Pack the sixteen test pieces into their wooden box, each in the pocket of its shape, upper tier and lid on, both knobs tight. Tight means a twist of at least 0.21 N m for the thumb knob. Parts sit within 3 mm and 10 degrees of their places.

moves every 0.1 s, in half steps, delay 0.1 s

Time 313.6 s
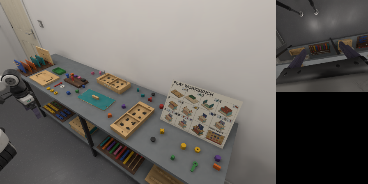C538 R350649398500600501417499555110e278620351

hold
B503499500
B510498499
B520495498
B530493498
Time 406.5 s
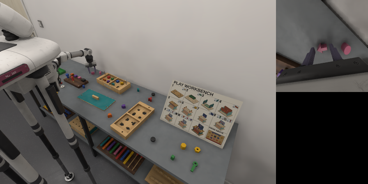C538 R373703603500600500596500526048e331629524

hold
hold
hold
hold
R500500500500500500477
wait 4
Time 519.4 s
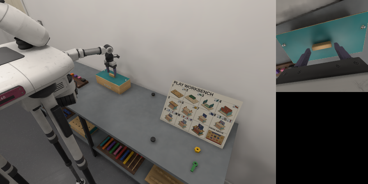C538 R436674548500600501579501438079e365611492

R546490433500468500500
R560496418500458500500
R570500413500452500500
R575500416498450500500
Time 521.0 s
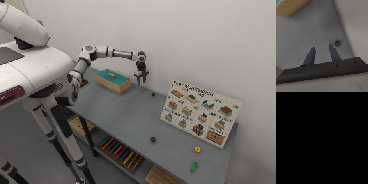C538 R507677504500600499578500563044e418605493

R587584506502464499500
R564582508500474498500
R537572507500484498500
R517562504
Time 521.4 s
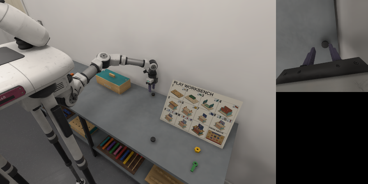C538 R526694504500600499558501582044e438618488

R505546503
R502532500
R500518502
hold
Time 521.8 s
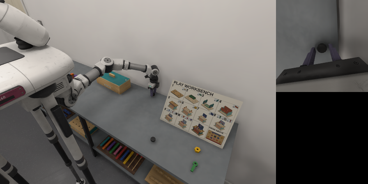C538 R528705504500600500555500583044e442624487

R498502501
hold
hold
hold
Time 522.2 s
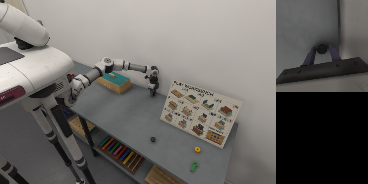C538 R528706505501600500555500583044e442625487

hold
R500500500500498500477
hold
hold
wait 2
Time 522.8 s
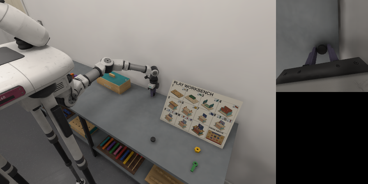C538 R528706505501600500555500584031e442625487

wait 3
R500490500
R500476500
R498448501
R492422500
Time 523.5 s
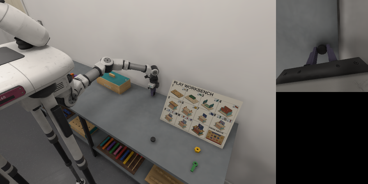C538 R528704505501600500555500584030e441623487

R473406499500494500500
R450404504500486502500
R421414509500480502500
R401428514500476500500e399440522
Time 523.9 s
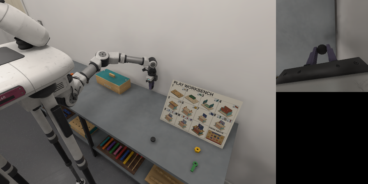C538 R522685505501600501551499586030e434611489

R393452522498474500500e394456520
R393474530498472501500
R397490540498472501500
R399498548498472500500
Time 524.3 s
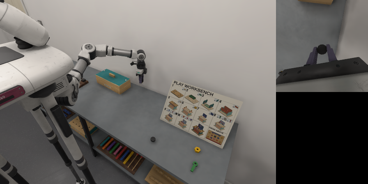C538 R500674510501600501533499594030e412601493

R403502556500472500500
R410502562500472502500
R422500563500474502500
R437500560500478500500
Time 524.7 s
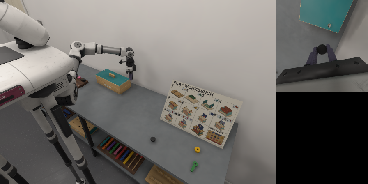C538 R480673522501600501513499599030e395598494

R456500544500486500500
R472500528500492500500
R488500514502496500500
R497500505
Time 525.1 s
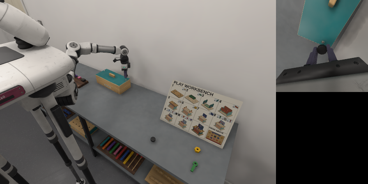C538 R469673532501600500501500600030e388598493

hold
hold
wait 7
R500504500
R500508500
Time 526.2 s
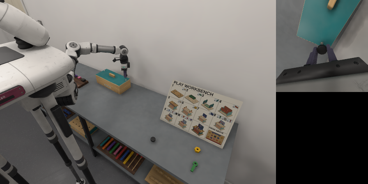C538 R469673532500600501501499600030e388598493

R500516500498498500500
R500520500
R500524500
R500522500
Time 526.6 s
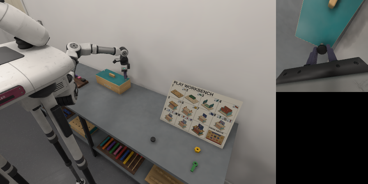C538 R469677532501600500500500600030e388599494

R500518500
R500514500
R500510500
hold
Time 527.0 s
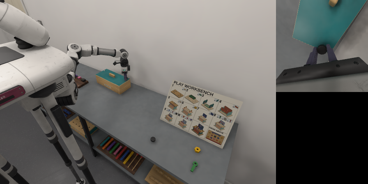C538 R469681532501600500500500600030e389601495

hold
R500502500500536500500
R500502500500574500500
R500502500500594498500
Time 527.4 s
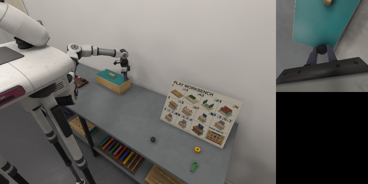C538 R469681532500600500518500598030e388602495

R500502500500604498500
R500502498502608500500
R500502498502608500500
R500502498500608498500
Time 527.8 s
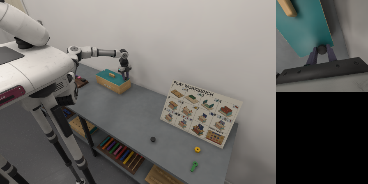C538 R469681533500600501581500559030e387606496

R500502498500608498500
R500502498500608498500
R500502498500610498500
R500502498500610500500
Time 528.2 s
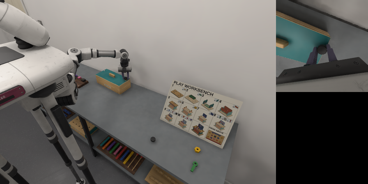C538 R469681533500600501598500483030e386610497

R500502498500608500500
R499502498498608500500
R499502498500608500500
R499502498500608500500
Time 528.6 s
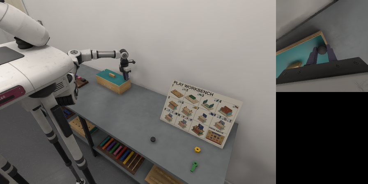C538 R469681533501600501555500417030e385613497

R499502498500608500500
R499502498500608500500
R498502500500608500500
R498502500500608500500
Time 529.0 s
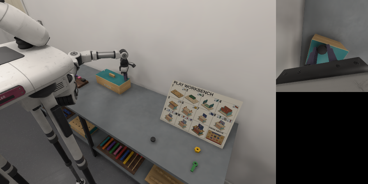C538 R469681532501600501478501403030e384616498

R500502500502608500500
R500502500502606500500
R500502500502606500500
R500502500502608500500
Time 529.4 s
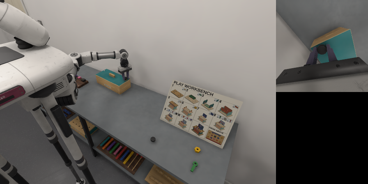C538 R469681532501600500414501448030e384618498

R500502500500608500500
R500502500500608500500
R502502500500608500500
R502502500500608498500
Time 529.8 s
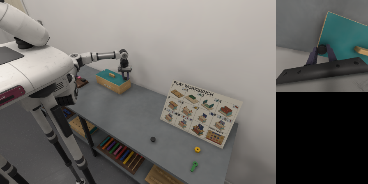C538 R469681532500600500404500526030e384620498

R502502500500602498500
R502502500500576500500
R502502500500548500515
R502502500500524498507
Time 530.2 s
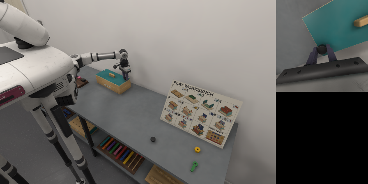C538 R468681532500600500439500579030e384622499

hold
hold
hold
hold
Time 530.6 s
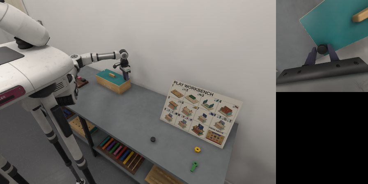C538 R469682532501600500445500583037e384622499

R500500500500494500500
R500500500500464500500
R500500500500428500500
R500500500500404500500
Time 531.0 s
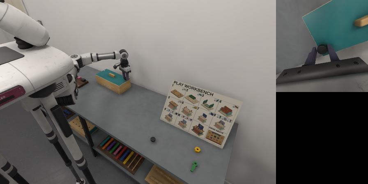C538 R469682532501600501430500571037e384622498

R500500500500394500500
R500500500498392500500
R500498500498390500500
R500500500500388500500e502500500
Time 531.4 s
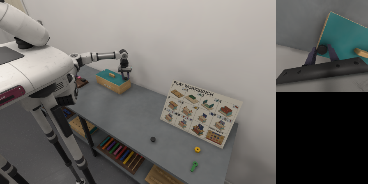C538 R469682532501600500400501501037e384620498

R500500500500390500500
R500500500498390500500
R500500500498390500500
R500500500500390500500
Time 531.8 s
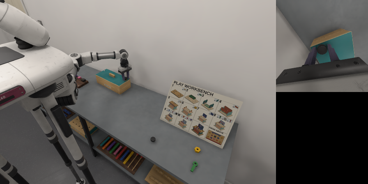C538 R469682532501600500440501420037e384619498

R500500500500390500500
R500500500500388500500
R500500500500388500500
R500500500498390500500
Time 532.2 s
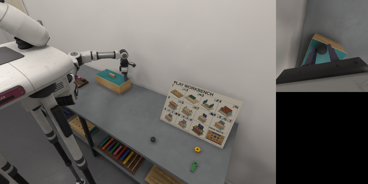C538 R469682532500600501519501402037e385616498

R500500500498390500500
R500500502500390500500
R500500500500390500500
R498500500500390500500
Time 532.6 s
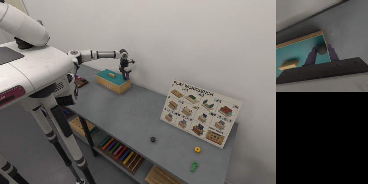C538 R469682532501600500585499448037e385613497

R500500500500390500500
R500500500500388500500
R500500500500388500500
R500500500498390500500
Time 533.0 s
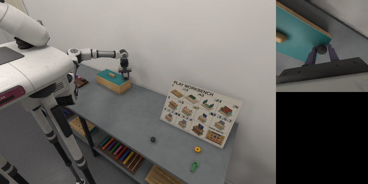C538 R469682532501600501598499518037e386610497

R498500500498396500500
R500498502500420500500
R500500500500450502500
R500500498500476500500
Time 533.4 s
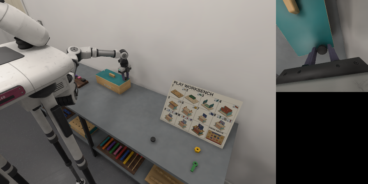C538 R469682532501600500563499577037e387606496

R500500500
R500500502500500500500
R500500500500502500485
hold
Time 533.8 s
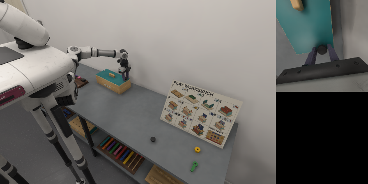C538 R469682532501600501561499579037e387606496

R500500500500500500500
hold
hold
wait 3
R500500500500536500500
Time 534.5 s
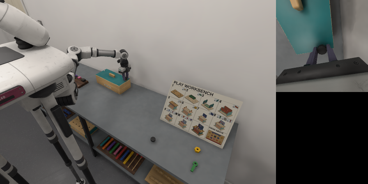C538 R469682532501600501561499579030e387606496

R500500500500576500500
R500500500500598500500
R500500500500606500500
R500500500500610500500
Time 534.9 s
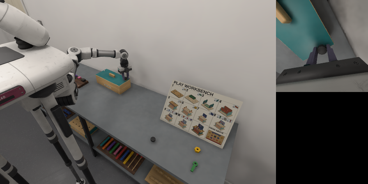C538 R469682532501600500590499543030e386609496

R500500500502610500500
R500500500502610500500
R500500500500612500500
R500500500500612500500
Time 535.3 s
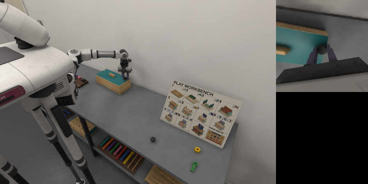C538 R469682532501600501593500463030e385612497

R500500500500612500500
R500500500500610500500
R500500500502610500500
R500500500502612500500
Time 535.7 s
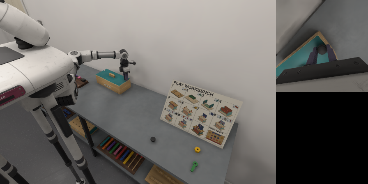C538 R469682532501600500535500406030e385615498

R500500500502612500500
R500500500502612499500
R500500500500612498500
R500500500502610499500
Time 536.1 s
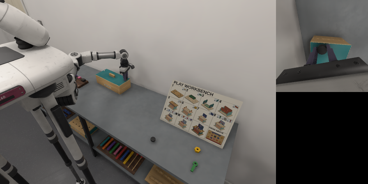C538 R469682532501600500454500411030e384618498

R502500500502610499500
R502500500502612499500
R502500500500612498500
R502500500500610498500
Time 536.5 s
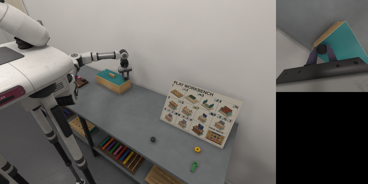C538 R469682532500600500403500474030e384620498

R502500500500610498500
R502500500500612498500
R502500500500606498500
R502500500500580498500
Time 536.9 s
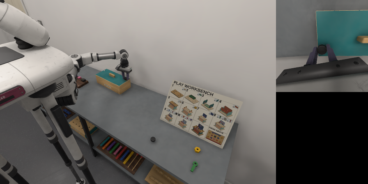C538 R469682532500600500422500562030e384622499

R502500500500550498515
R502500500500524498507
R502500500500508498500
hold
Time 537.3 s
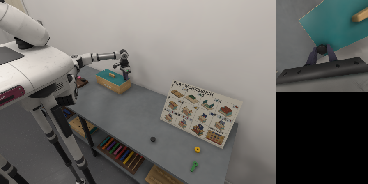C538 R469682532500600501446500584039e384622499

hold
hold
R500500500500494500500
R500500500500462500500
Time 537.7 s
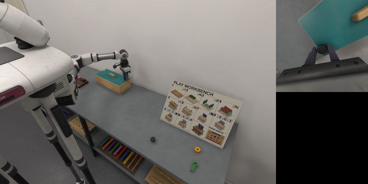C538 R469682532501600501446500584037e384622499

R500500500500428500500
R500500498498406500500
R500500498498396500500
R500500500500390500500
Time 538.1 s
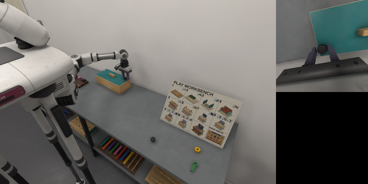C538 R469682532501600501414500551037e384622498

R500500500500390500500
R500500500498390500500
R500500500498390500500e500498500
R500500500500390500500
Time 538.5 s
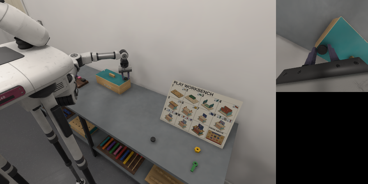C538 R469682532501600500407501462037e384620498

R500500500500390500500
R500500500500388500500
R500500500498388500500
R500500500498390500500
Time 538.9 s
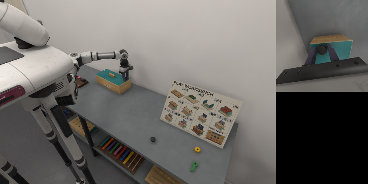C538 R469682532501600501456501410037e384618498

R498500501500390500500
R500500500500390500500
R500500500500390500500
R500500500500390500500
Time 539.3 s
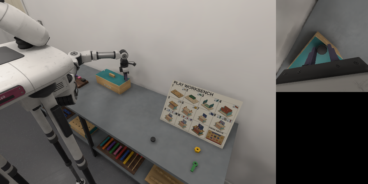C538 R469682532501600501537500407037e385616498

R498500500500390500500
R500500500498390500500
R500498500498390500500
R500500502500390500500
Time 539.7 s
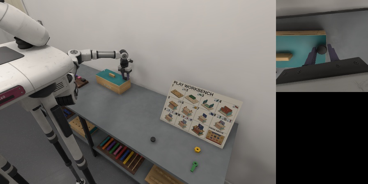C538 R469682532501600500593499464037e385612497

R500500500500390500500
R500500500500388500500
R500500500500394500500e505488497
R500500500500420500500
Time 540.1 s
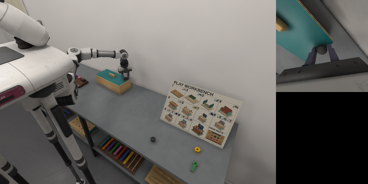C538 R469682532501600501589499545037e386609497

R500500500498450500500
R500500500498478500500
R500500500500494500500
hold
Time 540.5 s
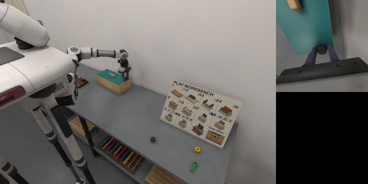C538 R469682532501600500563499577037e386607496

R500500500500500500485
hold
hold
hold
hold
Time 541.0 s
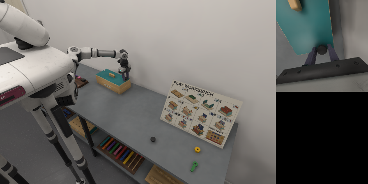C538 R469682532501600500563499578034e386607496

hold
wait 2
R500500500500538500500
R500500500500576500500
R500500500500596500500
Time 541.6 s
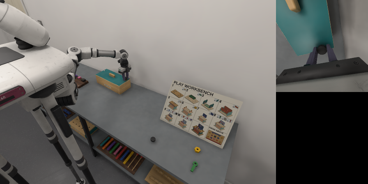C538 R469682532501600500577499564030e386609496

R500500500502606500500
R500500500502610500500
R500500500500610500500
R500500500500610500500
